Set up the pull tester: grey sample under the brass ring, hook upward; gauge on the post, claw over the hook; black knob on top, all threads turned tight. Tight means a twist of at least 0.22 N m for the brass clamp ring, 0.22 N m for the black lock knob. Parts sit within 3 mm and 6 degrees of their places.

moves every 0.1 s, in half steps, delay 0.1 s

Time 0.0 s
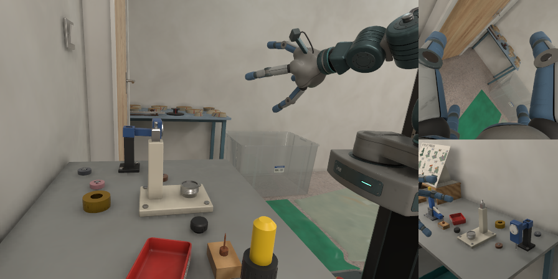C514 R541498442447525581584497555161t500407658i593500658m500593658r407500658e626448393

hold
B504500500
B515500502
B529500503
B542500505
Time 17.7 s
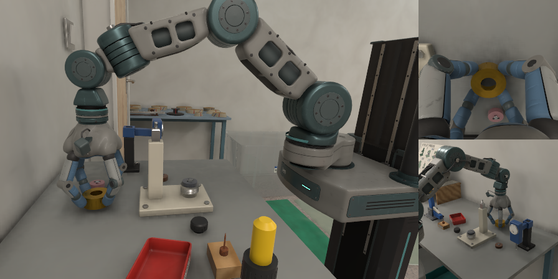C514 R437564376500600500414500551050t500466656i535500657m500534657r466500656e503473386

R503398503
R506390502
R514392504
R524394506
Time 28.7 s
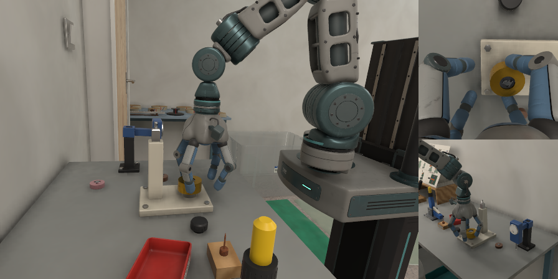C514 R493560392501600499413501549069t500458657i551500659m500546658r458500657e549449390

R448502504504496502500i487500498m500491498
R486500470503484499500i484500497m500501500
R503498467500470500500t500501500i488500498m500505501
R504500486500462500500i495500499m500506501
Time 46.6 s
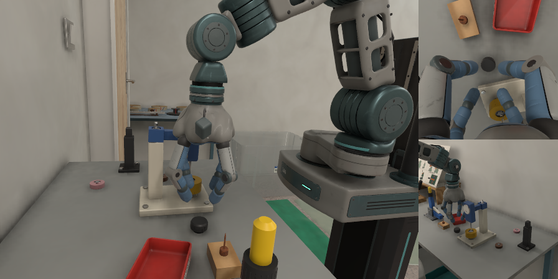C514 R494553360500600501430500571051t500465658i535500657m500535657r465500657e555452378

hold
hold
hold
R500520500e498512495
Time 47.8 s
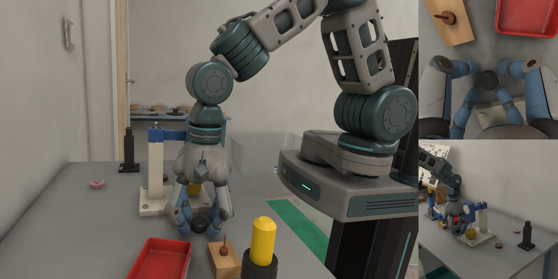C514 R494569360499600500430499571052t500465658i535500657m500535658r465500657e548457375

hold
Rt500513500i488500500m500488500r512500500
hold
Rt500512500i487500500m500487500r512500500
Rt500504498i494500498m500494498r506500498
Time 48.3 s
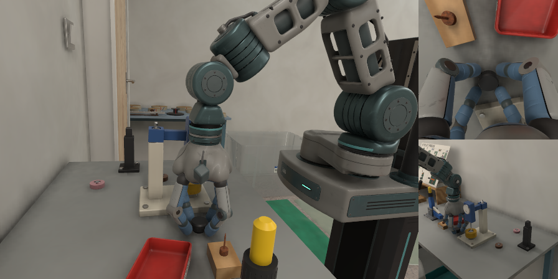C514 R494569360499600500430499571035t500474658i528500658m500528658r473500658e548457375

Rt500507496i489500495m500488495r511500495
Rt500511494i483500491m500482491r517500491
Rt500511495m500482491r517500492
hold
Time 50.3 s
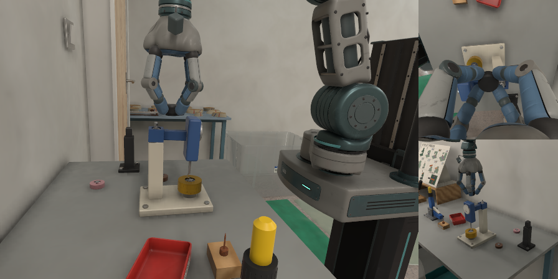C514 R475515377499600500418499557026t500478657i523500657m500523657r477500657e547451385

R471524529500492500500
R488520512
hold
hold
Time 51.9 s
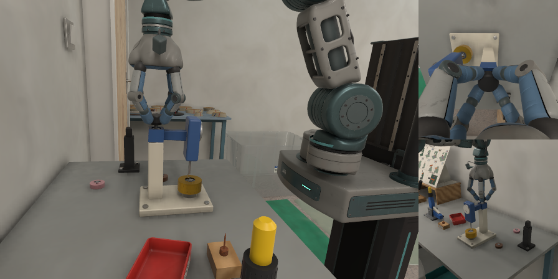C514 R467523384500600500414500551026t500478657i523500657m500523657r477500657e539453386

hold
R500504500500498500500
hold
R500504500500500500500t500509496i485499493r516499492
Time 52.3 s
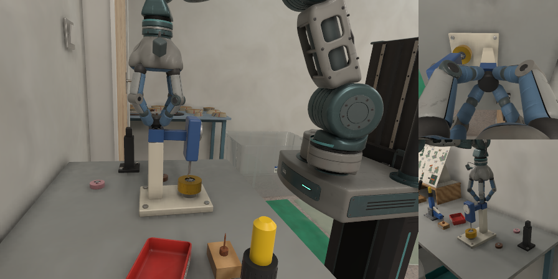C514 R467524384499600500414499551026t500478657i522500656m500523657r477500657e539453386

Rt500507497i489499495m500488494r512499494
R502502501t500502500i497500499m500496499r503500499
R502500501t500499500i501500500m500501500r499500500
R509500499t500497500i503500500m500503500r497500500
R515500500t500494500i505500500m500505500r495500500
R515500515t500493500i506500500m500505500r494500500
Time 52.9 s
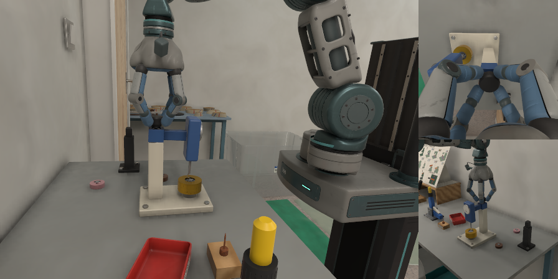C514 R468524384499600500414499551033t500476657i526500657m500527658r475500657e540453386

R507498531i506500500m500503499
R480500533m500502499
R455500520t500499501m500501500
R454502485i494500498
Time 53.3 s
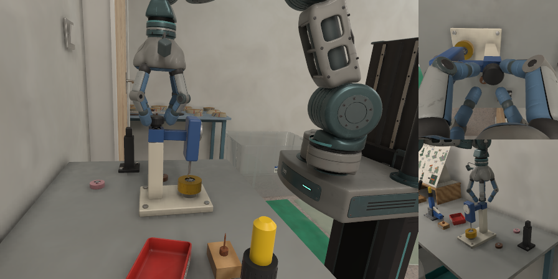C514 R467523388499600500414499550044t500469657i537500658m500532657r470500657e540453388

R472500453t500501499i495500499m500499500
R498502443t500511496i493500498m500493498r506500498
R531502457t500515495i486500495m500485495r514500495
R556500485t500515494i481500491m500480491r527500489
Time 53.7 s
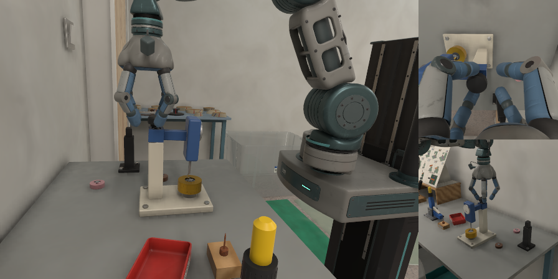C514 R465523381500600500414500551035t500472656i527500655m500526656r464500658e537454385

R555502508t500510496i485500493r528500489
R533502540t500492504i510500505m500503501r501500500
R510500554i516500507r493500502
R474500546t500490504i511500505m500496500r488500504
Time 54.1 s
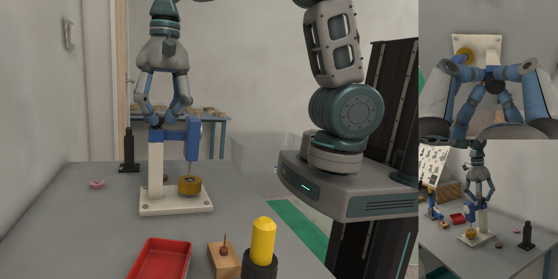C514 R471524385499600500413499550041t500475655i529500656m500535658r478500655e544452386

R444502524m500497500r494500502
R447504486i494500500
R469500455i495500499
R498502443t500509498i496500499
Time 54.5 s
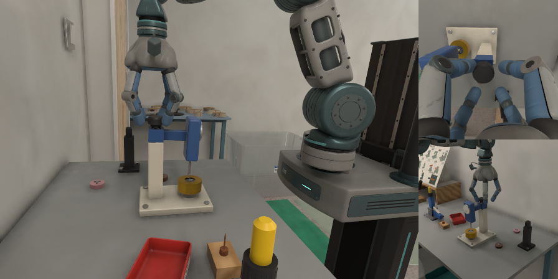C514 R464523386500600500413500550051t500462659i535500659m500531658r469500657e535454388

R531502457t500508498
R559500484t500503499i498500499r505500499
R555500512t500499500r509500498
R528500547m500498499
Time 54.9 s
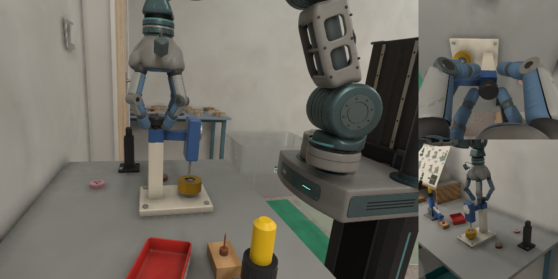C514 R469524380498600500414498550047t500470657i532500658m500537659r467500658e540453385

R501502559m500490497r502500499
R466502540m500490497e463512510
R441502521i494500498m500497499r499500500e443522506
R449502487i490500497
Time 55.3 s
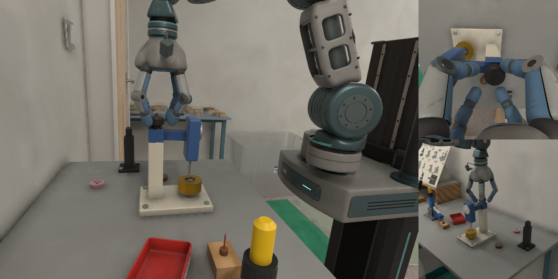C514 R467524388499600500413499550042t500469657i538500659m500530657r470500657e541452388

R470500453m500501500
R499502441t500509498i499500500
R531502457t500509498
R558500485t500503499r505500499
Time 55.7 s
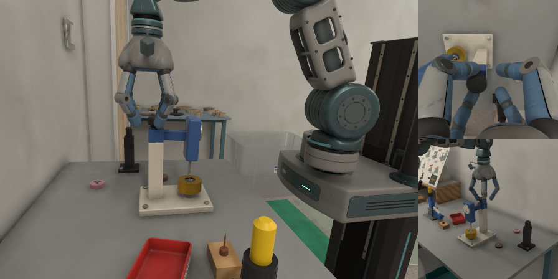C514 R464524381500600500414500551043t500469657i530500657m500530657r462500659e535455386

R555502512t500499500r509500498
R528500547
R501502559m500491498r502500500
R466500540m500491498r499500500
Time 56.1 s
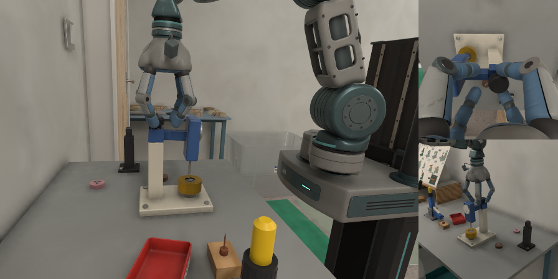C514 R472524386499600500414499550047t500469657i534500658m500535658r470500657e544452386

R442502519m500497499r499500500
R447504486i490500497
R470500453i493500498m500501500
R499502441t500509499i498500500
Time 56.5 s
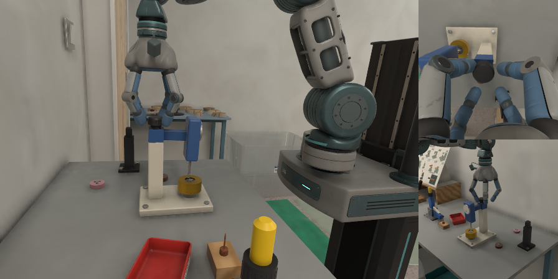C514 R464524386500600500414500550050t500461659i531500657m500530657r469500657e535454388

R531502457t500509498
R558500485t500503499
R555502512t500499500i501500500r509500498
R528500547m500498500r506500499
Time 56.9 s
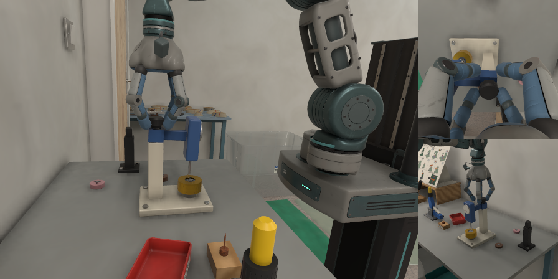C514 R469524380498600500414498550047t500471657i530500658m500537658r467500658e540453385

R501502559m500490499r502500500
R464500539m500490498
R443502526m500497499r499500500
R459504515i490500498
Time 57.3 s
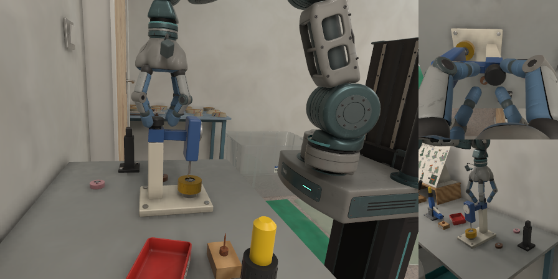C514 R467524388499600500413499550042t500469657i538500659m500530657r470500657e541452388

Ri493500498m500501500
R492500499t500506498i498500499
Rt500507498
R490500494t500509498i501500500
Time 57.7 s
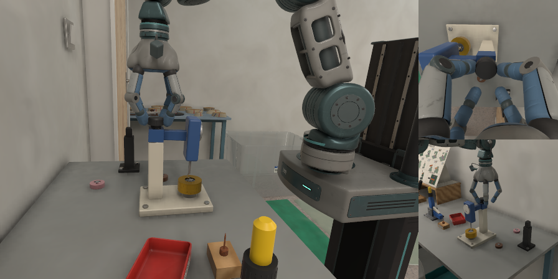C514 R465524390500600500414500550048t500463659i530500657m500530657r469500657e536453389

R482500471
R479500448t500511497e487514479
R499502441t500514496m500501500
R530502459t500513496
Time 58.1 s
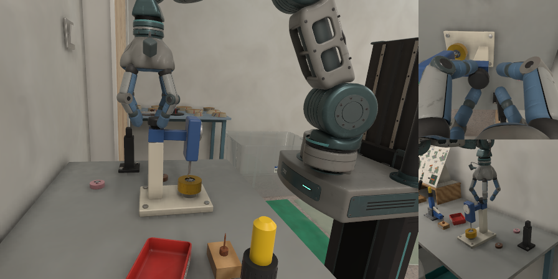C514 R463524382500600501414500551041t500471657i531500657m500530657r464500658e535455386

R554500486t500505498
R554500512t500496501r509500498
R529500545t500494503
R501500559t500494502m500490498r502500500
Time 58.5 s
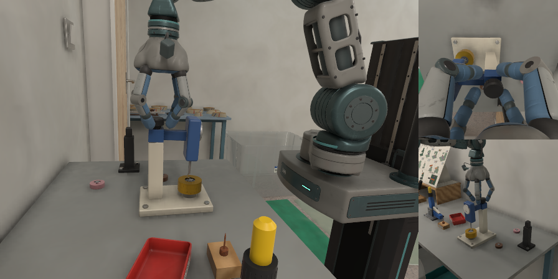C514 R471524382498600500414498550048t500473656i531500657m500540659r469500657e543452385

R463500541m500490498
R440502518i494500499m500496499r499500500
R448502485i490500498m500499500
R470500453m500501500
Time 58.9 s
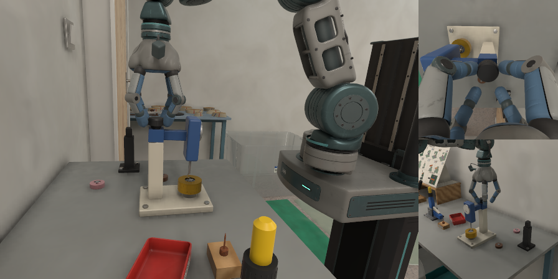C514 R465524388501600500414501550047t500463659i534500658m500530657r469500657e538453388

R499502441t500509498i498500499
R531502457t500509498i501500500
R558500485t500503499i501500500r505500499
R555500512t500499500r509500498
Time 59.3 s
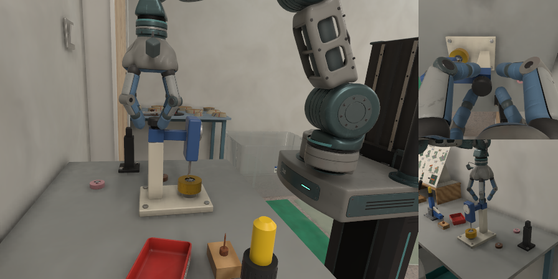C514 R467524380500600500414500551041t500471657i531500657m500531657r463500659e537454385

R528500547r506500499
R501502559m500490498r502500500
R464502539m500490498r499500500
R440502518i494500499m500497499r499500500
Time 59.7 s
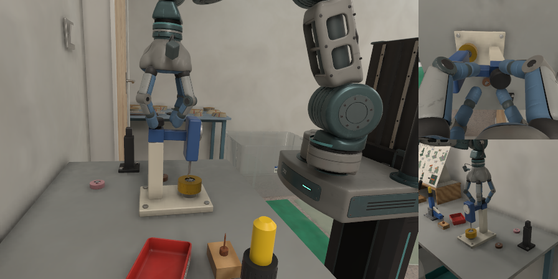C514 R471524387499600500413499549044t500469657i539500659m500532658r470500657e543451387

R447502486i490500498
R470500453m500501500
R499502441t500509498i498500499e506508474
R531502457t500509498i501500500
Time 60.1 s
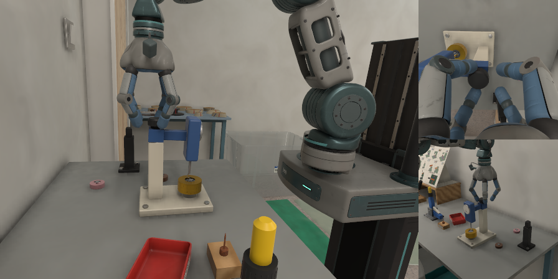C514 R462524382500600500414499551044t500467658i530500657m500530657r465500658e535455386

R559500484t500503499i501500500
R555502512t500500501r509500498
R528500547t500498501
R501502559m500491498r502500500
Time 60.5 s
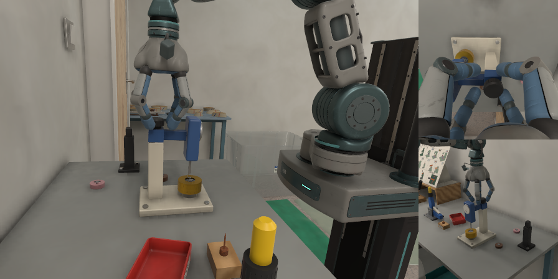C514 R471524382498600500414498550051t500470657i531500657m500540659r469500657e543452385

R464500539m500490498r499500500
R439502520i494500499m500497499
R447502486i490500498r499500500
R470500453i494500499m500501500
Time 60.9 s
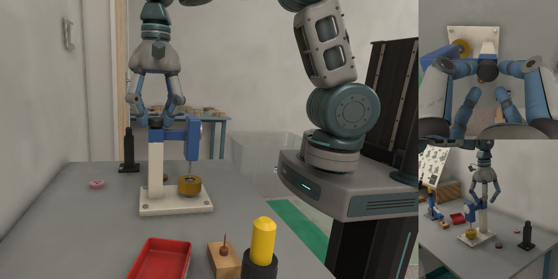C514 R465525389501600500414501550048t500463659i533500658m500530657r469500657e537453388

R500502439t500510497i499500499
R531502457t500509497i501500500
R558500485t500503499r505500499
R555502512t500499500r509500498
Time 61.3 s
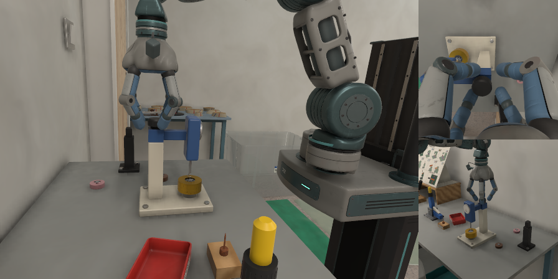C514 R467525380500600500414500551041t500471657i531500657m500530657r463500659e537454385

R529500545
R501502559m500490498r501500500
R464502539m500490498
R440502518i494500499m500497500
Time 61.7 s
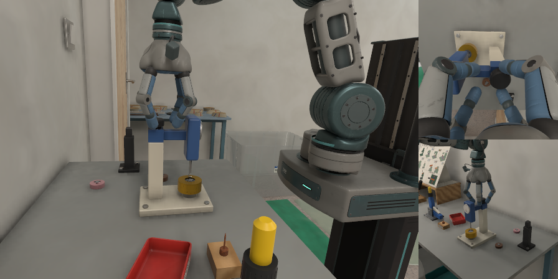C514 R471524387499600500413499549044t500469657i539500659m500532658r470500657e543451387

R447502486i490500498
R470500453m500501500
R499502441t500509499i498500500
R529502456t500510498
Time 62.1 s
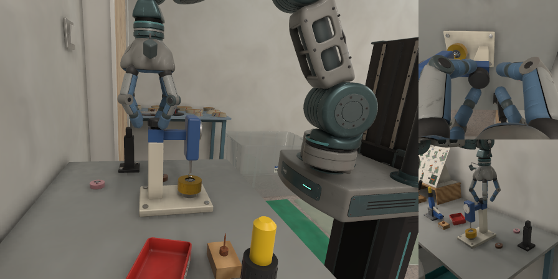C514 R463525383500600500414500551046t500465658i530500657m500530658r467500658e534454387

R556500485t500502500i501500500
R551498508r509500498
R511500524e512502503
R480500526t500499500m500490498r502500499
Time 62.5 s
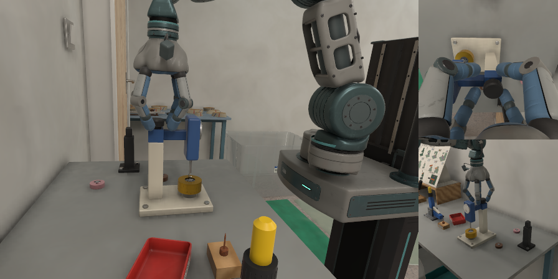C514 R470525381499600500414499550051t500470657i531500657m500540659r469500658e543452386

R477500512m500490498
R487500505m500496499r499500500
Rm500500499
Rm500501500
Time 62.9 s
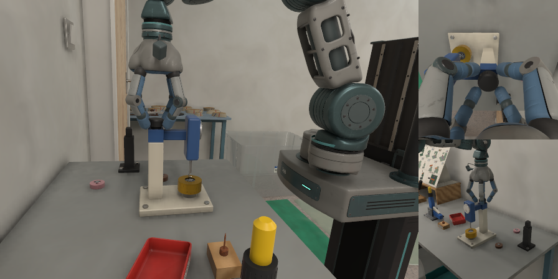C514 R467525384500600500414499551041t500469657i531500657m500529657r470500657e539453386

Rt500507500i493500500m500493500r507500500
Rt500503499i496500499m500497499r504500499
Rt500511496i484500494m500484494r516500494
Rt500505500i495500500m500496500r504500500
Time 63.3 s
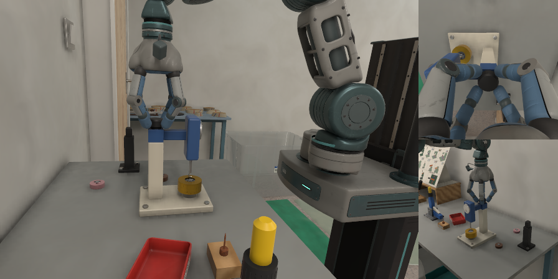C514 R467525384499600500414499551033t500474657i526500657m500526657r474500657e539453386

Rt500498501i501500501m500502501r498500501
Rt500506497i488500495m500489495r511500495
Rt500516491i474500485m500474485r526500485
Rt500518490i471500483m500472484r528500484
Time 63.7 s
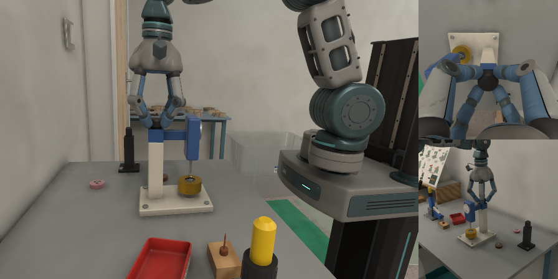C514 R467525384499600500414499551028t500476656i524500656m500523656r477500656e539453386

R502498501500504500500t500518491i471500483m500472484r528500484
R502498501500518500500t500519490i469500481m500470481r531500481
R500498500500534500500
R500498500500550500500r530500481
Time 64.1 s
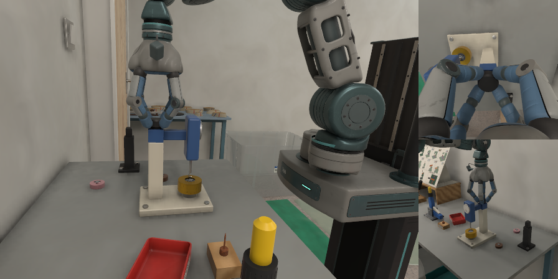C514 R467525384499600500418499558026t500477655i523500656m500522655r478500655e539453386

R500498500500560500500
R500498500500566500500
R500498500500568500500
R500498500500568500500
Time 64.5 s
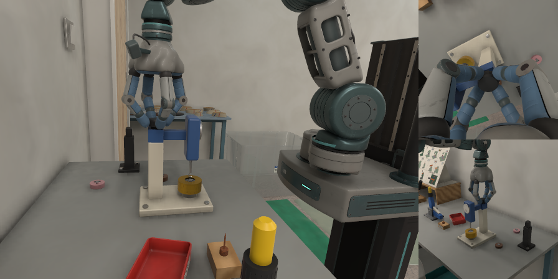C514 R467525384500600500450499587026t500477655i523500656m500522655r478500655e539454386

R500498500500564500500
R500498500500548500500
R500500500500484500500
hold
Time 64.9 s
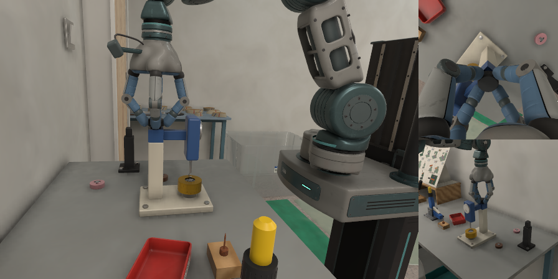C514 R467525384500600501482499598026t500477655i523500656m500522655r478500655e539454386

hold
hold
hold
Rt500511495i480500490m500481490r519500490
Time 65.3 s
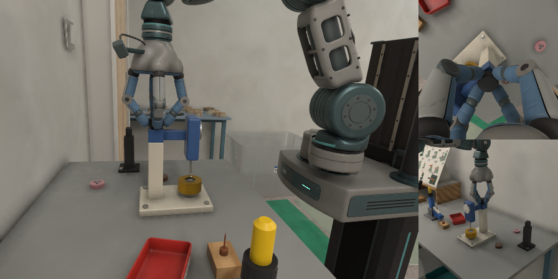C514 R467525384500600501470499596026t500477655i523500656m500522655r478500655e539454386

R500498500t500502500i496500499m500497499r503500499
Rt500498500i502500500m500502500r498500500
Rt500496500i504500500m500504500r497500500
Rt500492500i509500500m500508500r492500500
Rt500481501i520500501m500521501r479500501
Rt500484501i517500501m500518501r482500501
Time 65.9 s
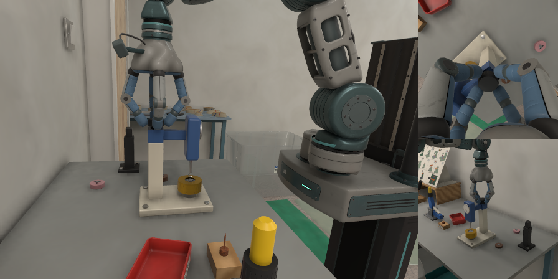C514 R467525384500600501470499595036t500472656i527500656m500527656r474500656e539454386

Rm500512501r488500501
hold
hold
Rr499500500
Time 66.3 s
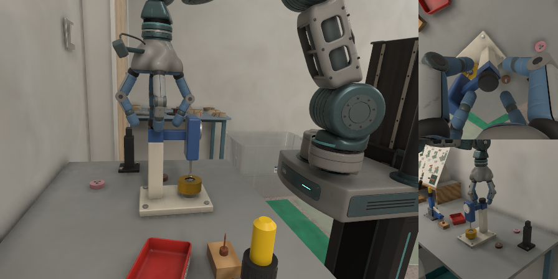C514 R467525384500600501470499595069t500456657i544500657m500544657r456500657e539454386

Rt500499501
R500494500
R500480500
R502466501499500502500
R506454502497500507500
R509452504494500515500
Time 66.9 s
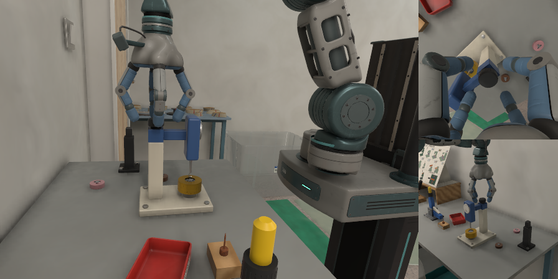C514 R467520384499600500470499595070t500455658i544500657m500544657r456500657e541452387

R513454505492500525500
R515460506489500530500
R517462505487498531500
R518462508487498531500
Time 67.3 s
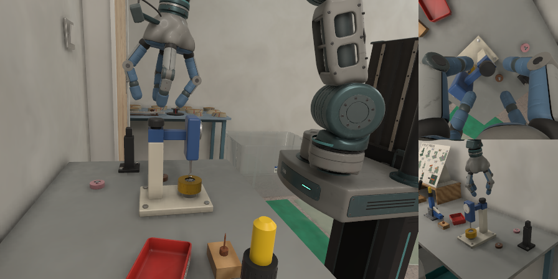C514 R469511385483598495470500595070t500455658i544500657m500544657r456500657e552449388

R518462508487500531500
R517462505489500532500
R516466504489500530500
R513470505489500526500
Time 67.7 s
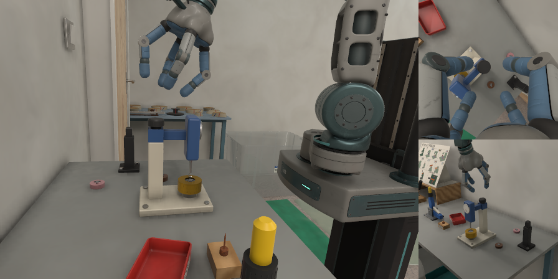C514 R472502386458589485469502595070t500455658i544500657m500544657r456500657e571447386

R509476504491500520500
R506486502495500513500
R504494502
hold
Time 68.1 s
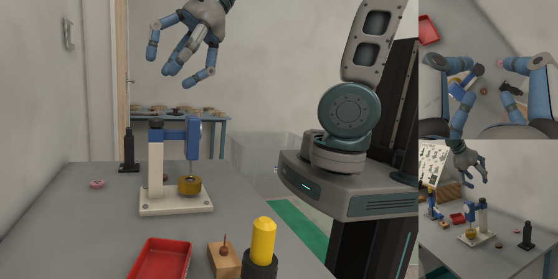C514 R474498386447582480469503595070t500455658i544500657m500544657r456500657e576448384

hold
hold
hold
hold
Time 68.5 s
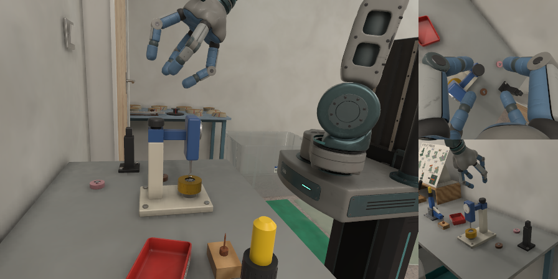C514 R474497387446582480469503595070t500455658i544500657m500544657r456500657e576448383

hold
hold
hold
hold
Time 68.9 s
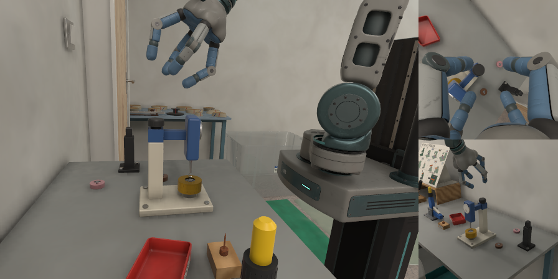C514 R474497387447582480469503595070t500455658i544500657m500544657r456500657e576448383

hold
hold
hold
hold
